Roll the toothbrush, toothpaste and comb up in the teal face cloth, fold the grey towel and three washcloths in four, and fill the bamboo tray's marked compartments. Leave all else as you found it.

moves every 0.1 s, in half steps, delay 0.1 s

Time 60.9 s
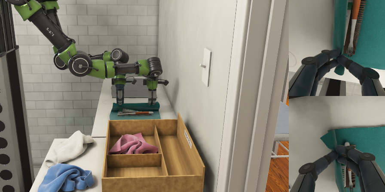C519 R511634616499599514507514401000t500495645i512507646m488507646e429572570 L470633613499599515507515401000t500510644i512497646m488498647e391586656

R500518470530500503500 L498522466528500501500
R499520475527500503500 L499522472526500502500
R500518479523500502500 L499520477521500500500
R499512486514500499500
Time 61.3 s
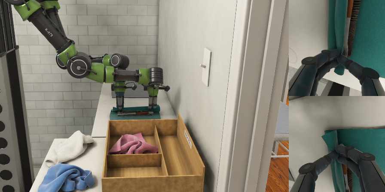C519 R511637611497595531507531405000t500495645i512506646m488507646e430572565 L471637607497595532507532406000t500510644i512497646m488498647e396584650

L498506493506500500500
hold
hold
R499498501
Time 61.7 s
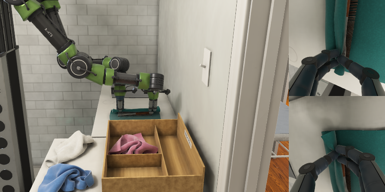C519 R512639609497593537507537408000t500495645i512506646m488507646e431572563 L471638605497593537507538408000t500510644i512497646m488498647e398583647

hold
hold
hold
hold
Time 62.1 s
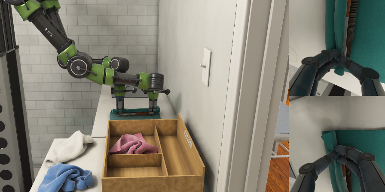C519 R512639609497593537507537407000t500495645i512506646m488507646e431572563 L471638605497593537507537408000t500510644i512497646m488498647e398583647

R499500499 L497502500
R498504496497502500500 L497504497497502500500
R498506493494502500500 L498506496494502500500
R498506493 L498506496
L497506497496500499500
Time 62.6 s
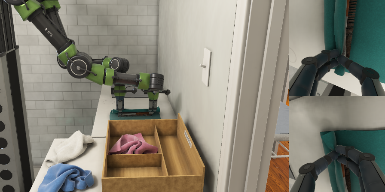C519 R512640609497593536506536407000t500495645i512506646m488507646e431572563 L471639605497593536506536407000t500510644i512497646m488498647e398583647

R499500499497500500500
hold
hold
R499500501
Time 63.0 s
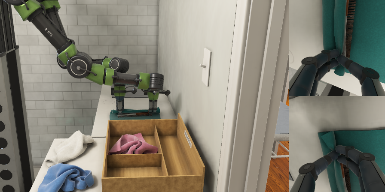C519 R512640608497594534506534406000t500495645i512506646m488507646e431572563 L471640604498594534507535406000t500510644i512497646m488498647e398583648

hold
hold
hold
hold
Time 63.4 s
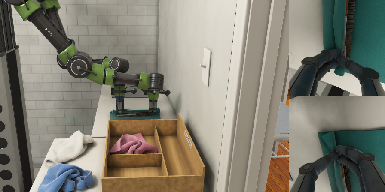C519 R512640608497594534506534406000t500495645i512506646m488507646e431572563 L471640604498594534507534406000t500510644i512497646m488498647e398583648

R499498499499500499500m500477488 L497502500497500500500m500524485
R498500496496500499500t500522486i500485492m500484492 L497504497494500500500t500480489i500515491m500515490
R500500494493500499500t500501496i500501498m500501498 L498504496492500500500t500498497i500497497m500497497
R500502494493500499500t500484500i500514501m500514501 L497504494492500500500t500512501i500483500m500482500
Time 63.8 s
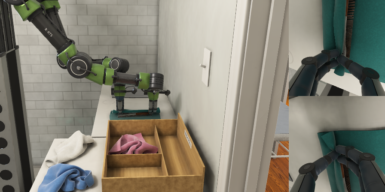C519 R512640608497594533506533406000t500494645i512506646m488507646e431572563 L471640604498594533507533406000t500510644i512496646m488497647e398583648

R500500494493500499500t500481500i500517501m500516501 L498504496493500499500t500516503i500481501m500480501
R498500493493500499500t500481502i500516502m500516502 L500504494493500499500t500517504i500481502m500481501
R497500494493500499500t500492501i500507501m500507501 L500504494493500499500t500513502i500492500m500492500
R497500494493500499500t500499500m500502500 L500500494492500500500t500503500i500498500m500498500
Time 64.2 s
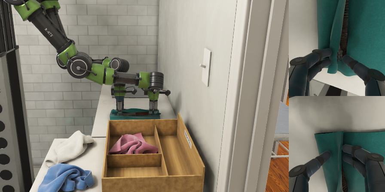C519 R512641606498596529507529405027t500477645i512521646m488521646e431572563 L471641603498596529507529405028t500523645i512478647m488478647e397584649

R497502494492498500500m500499500 L497500494492500500500t500498499i500502500m500501500
R498502496492498500500t500501500 L498500493490500499500t500494498i500503499m500503499
R498500496493500499500 L500502494t500489497i500507498m500507498
R498500496493500499500 L500502494493500499500t500499500i500500501m500501500
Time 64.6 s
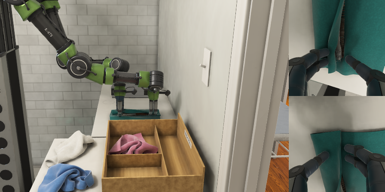C519 R512641605498597525507525403031t500476645i512523647m488523647e431572564 L471641602498597524507524403031t500525645i512477646m488477646e397584650

Lt500498500i500502500m500502500
R499498499496500499500 Lt500504502i500497501m500497501
Lt500503501
hold
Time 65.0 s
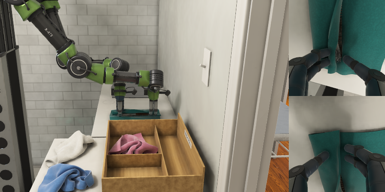C519 R512642604498598522507522403031t500476645i512523647m488523647e430572564 L471641601498598521507521403025t500521645i512479646m488479646e396584650

hold
hold
hold
hold
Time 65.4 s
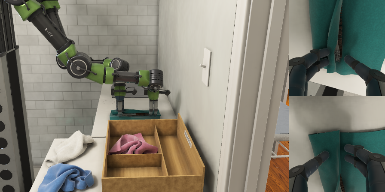C519 R512642604499598521507521402031t500476645i512523647m488523647e430572564 L471641601498598521507521403030t500524645i512477647m488477646e396584650

R497488497496500499500 L499488501493498499500
R496478496490500499500 L497478503489498498500
R497472492486500501500 L497472500484498497500
R498472487483500501500 L497472494483500498500
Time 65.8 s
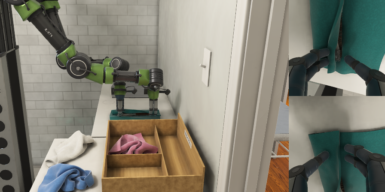C519 R512640604499598519507519402030t500476645i512523647m488523647e429573564 L471640601498598518508518402030t500524645i512477647m488477646e395584651

R499476477482500499500 L499476480483500498500
R500480467483500498500 L501480466483500498500
R501484457484500499500 L502486456484500499500
R501488452487500499500 L502492450487500499500
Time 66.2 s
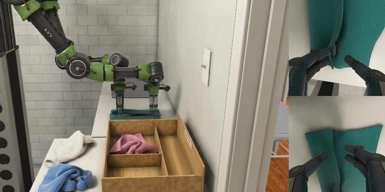C519 R512636600499600509507509401030t500476645i512523647m488523647e429573565 L471636598500600508508508401030t500524645i512477647m488477646e394585652

R501496452490500499500 L501498452490500499500
R502502453493500499500 L502502453493500499500
R501508455 L501506457
R501510457496500499500 L501512463496500499500
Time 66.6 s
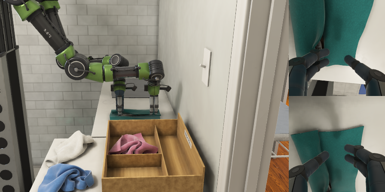C519 R513635592500600503507503400030t500476645i512523647m488523647e428574563 L472635589500600502508502400030t500524645i512477647m488477646e396584650

R499514459 L500516467
R501518463497500500500 L500518470
R501518466 L499518475497500500500
R501516472 L499516480
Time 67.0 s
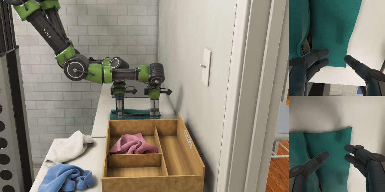C519 R513638585500600501507501400030t500476645i512523647m488523647e428574560 L472638583500600500508500400030t500524645i512477647m488477646e398583647

R499512483 L499512486
hold
L499500499
hold
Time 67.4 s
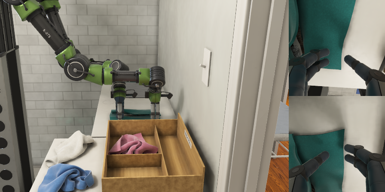C519 R514641581500600501507501400030t500476645i512523647m488523647e429573559 L473641580500600500508500400030t500524645i512477647m488477646e399582646

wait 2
R497498500 L502490507t500505500i500496500m500495500
L506482514t500513500i500487500m500487500
L510474522t500520500i500480500m500479500
L511470526t500518500i500481500m500481500
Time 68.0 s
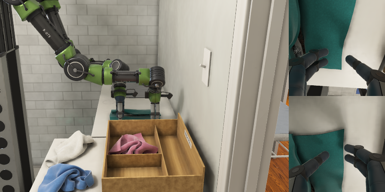C519 R514641581500600501507501400030t500476645i512523647m488523647e429573559 L473639581500600499508499400039t500529645i512473647m488473646e399582646

L516472530i500488500m500488500
L519474536
L520482540
L522488544
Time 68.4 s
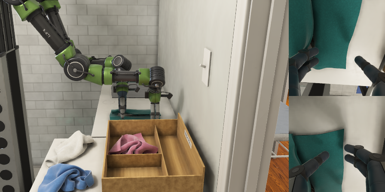C519 R514641581500600501507501400030t500476645i512523647m488523647e429573559 L476635586500600499508499400074t500546645i512455647m488455647e400582648

L525494550
L525494555
L528494558499502499500
L527496560
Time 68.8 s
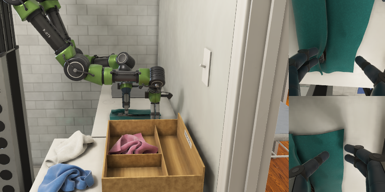C519 R514641581500600501507501400030t500476645i512523647m488523647e429573559 L480633594500600499508499400075t500547645i512454647m488455647e401582650

L527498557497500500500
L522498553497500500500
L521498546
L518500540499500499500
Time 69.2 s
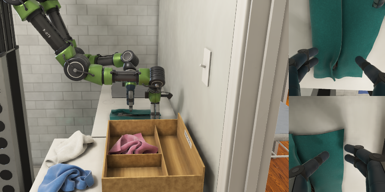C519 R514641581500600501507501400030t500476645i512523647m488523647e429573559 L485633603500600498507498400075t500547645i512454647m488455647e403582653

L513508533497500500500
L510518528
L508526521497500500500
L506528517
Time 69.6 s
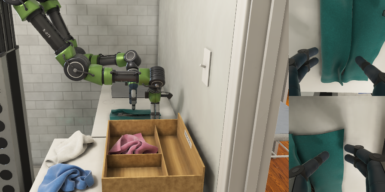C519 R514641581500600501507501400030t500476645i512523647m488523647e429573559 L488634609500600496507496400075t500547645i512454647m488455647e404582655

L502520510499500499500
hold
hold
hold
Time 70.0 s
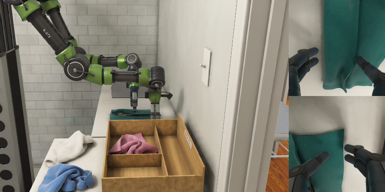C519 R514641581500600501507501400030t500476645i512523647m488523647e429573559 L489638612500600495507495400075t500547645i512454647m488455647e404582656

hold
L499504501t500497500i500502500m500502500
L499510501t500493500i500505500m500505500
L499516501t500497500i500502500m500502500
L499518501t500501500
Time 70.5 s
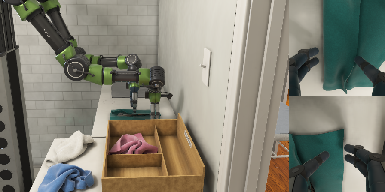C519 R514641581500600501507501400030t500476645i512523647m488523647e429573559 L489639612501600495507495400071t500544645i512456647m488456647e404582656

L497520503i500499500m500499500
L497520503
L497518503m500499500
L497516503
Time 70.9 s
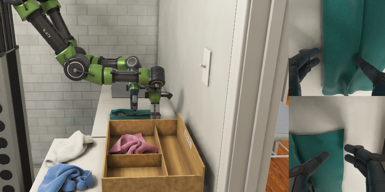C519 R514641581500600501507501400030t500476645i512523647m488523647e429573559 L489643612501600495507495400071t500545645i512457647m488457647e404582656

hold
hold
hold
hold
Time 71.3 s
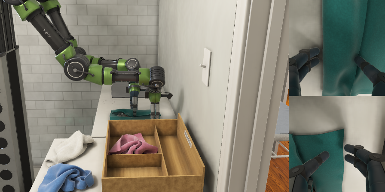C519 R514641581500600501507501400030t500476645i512523647m488523647e429573559 L489645612501600495507495400071t500545645i512457647m488456647e404582656

L499500501499500501500t500496500i500504500m500504500
L499500504t500488500i500512500m500512500
Lt500488500m500512500
L497500506t500496500i500502500m500502500
L496500507t500495499i500504499m500504499
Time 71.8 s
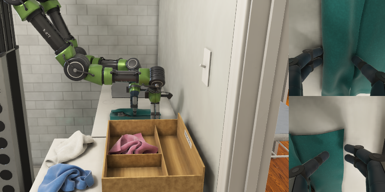C519 R514641581500600501507501400030t500476645i512523647m488523647e429573559 L489645612500600494507494400055t500537646i512465647m488465647e404582656

L498500509500498500500t500490499i500507499m500507499
L498500509t500487498i500510499m500510499
Lt500489498i500508499m500508499
L497502506t500491498i500508499m500508499
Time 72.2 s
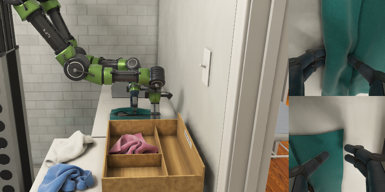C519 R514641581500600501507501400030t500476645i512523647m488523647e429573559 L489644613500600494508494400041t500529644i512471646m488471646e404582657

L497500506t500495500
L496500504t500499501i500503500m500503500
hold
Lt500501501
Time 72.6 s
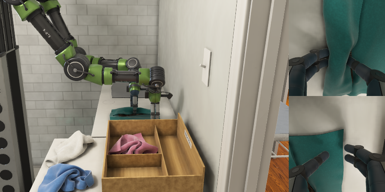C519 R514641581500600501507501400030t500476645i512523647m488523647e429573559 L489644614500600494508494401029t500523644i512477646m488477645e404582657

Li500500501m500500501
Lt500501501
hold
hold
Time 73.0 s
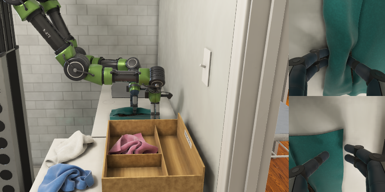C519 R514640581500600501507501400030t500476645i512523647m488523647e429573559 L489644614500600494508494401030t500523644i512476647m488476647e404582657

hold
L497500494t500503501i500499500m500499500
L498496490501502499500t500513502i500489501m500489501
L498492487t500523501i500479500m500479500
L495488487503502500500t500524501i500478500m500478500
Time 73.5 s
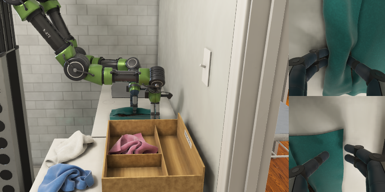C519 R514641581500600501507501400030t500476645i512523647m488523647e429573559 L489644614500600494508494400035t500526645i512474647m488474647e404582657

L491482489t500519499i500485499
L490478491503500500500t500508499
L486478495503500500500
L484478497503500500500t500499500
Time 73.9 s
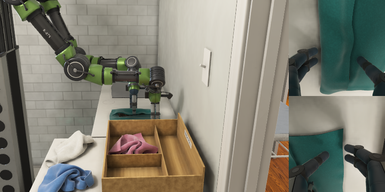C519 R514641581500600501507501400030t500476645i512523647m488523647e429573559 L488642612500600496507496400081t500551645i512453647m488453647e403583656

L479484497
L474490498
L472494499
L469494499
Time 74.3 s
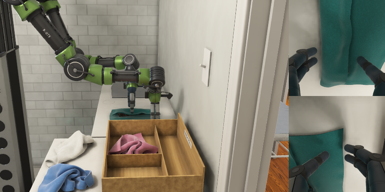C519 R514641581500600501507501400030t500476645i512523647m488523647e429573559 L485639611500600497507497400081t500550645i512452647m488452647e401584656

L466494499
L466496499
L466500499
L469504499
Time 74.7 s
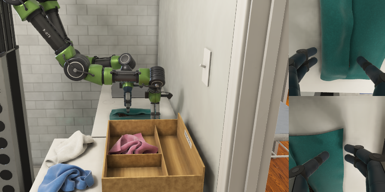C519 R514641581500600501507501400030t500476645i512523647m488523647e429573559 L479638611500600497507497400081t500550645i512452647m488452647e395586658

L472508499
L474512498
L482516499
L490518499
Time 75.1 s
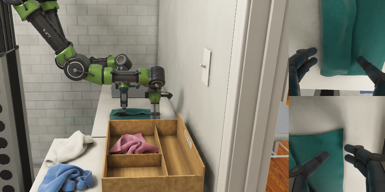C519 R514641581500600501507501400030t500476645i512523647m488523647e429573559 L475640611500600497507497400081t500550645i512452647m488452647e392587658

L494520500
L497520500
L497518500
L499516501
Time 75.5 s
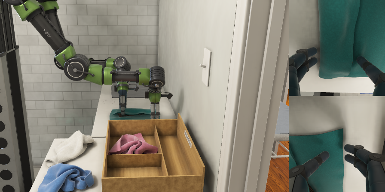C519 R514641581500600501507501400030t500476645i512523647m488523647e429573559 L474643610500600497507497400081t500550645i512452647m488452647e391587659

hold
hold
L497500500
hold
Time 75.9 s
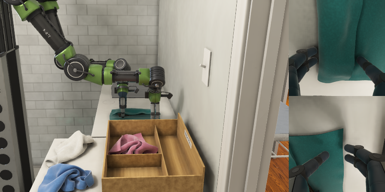C519 R514641581500600501507501400030t500476645i512523647m488523647e429573559 L474645610500600497507497400081t500550645i512452647m488452647e391587659

hold
L497498503t500491501i500508500m500508500
L499498504t500487500i500512500m500511500
L499498507t500488500i500512500m500511500
L499498507t500497500i500501500m500501500
L497498506t500495499i500504499m500504499
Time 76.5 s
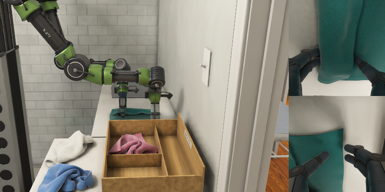C519 R514641581500600501507501400030t500476645i512523647m488523647e429573559 L474645611500600497507497400060t500539646i512462647m488462647e390587659

L497498506t500494499i500505499m500505499
L497498506
L498498509t500495500i500505500m500505500
Lt500495500i500505500m500504500
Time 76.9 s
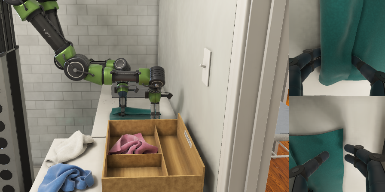C519 R514641581500600501507501400030t500476645i512523647m488523647e429573559 L474645612500600497507497400052t500535645i512465646m488465646e390587659

L499498507t500495500m500504500
L497498506t500495500i500504500m500504500
L497498506i500504500m500504500
Lt500496500i500505500m500504500
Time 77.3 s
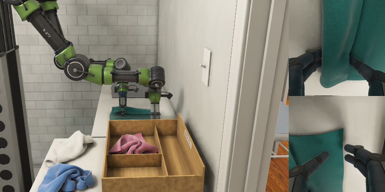C519 R514641581500600501507501400030t500476645i512523647m488523647e429573559 L474645613500600497507497400043t500530645i512470646m488470646e390587659

hold
L499500501
L499500501m500502500
Lt500499500
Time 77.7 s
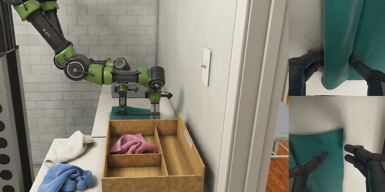C519 R514640581500600501507501400030t500476645i512523647m488523647e429573559 L474645613500600497507497400037t500527645i512473646m488473646e390587660

hold
Li500501500m500501500
hold
Lt500499500
Lt500500501
Lt500501500i500499500m500499500
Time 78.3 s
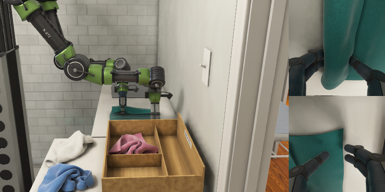C519 R514641581500600501507501400030t500476645i512523647m488523647e429573559 L474645613500600497507497400037t500527645i512473646m488473647e390587660

Lt500507500i500494500m500494500
Lt500512500i500488500m500488500
Lt500513500i500487500m500488500
Lt500510500i500491500m500491500
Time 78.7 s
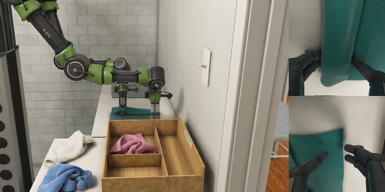C519 R514641581500600501507501400030t500476645i512523647m488523647e429573559 L474645613500600497507497400053t500536646i512466646m488465647e390587660

Lt500505500
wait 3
L499498499
hold
L499496499
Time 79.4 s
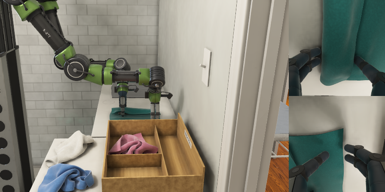C519 R514641581500600501507501400030t500476645i512523647m488523647e429573559 L474645613500600497507497400066t500542646i512459646m488459647e390587660

hold
hold
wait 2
L500482500
L500466497
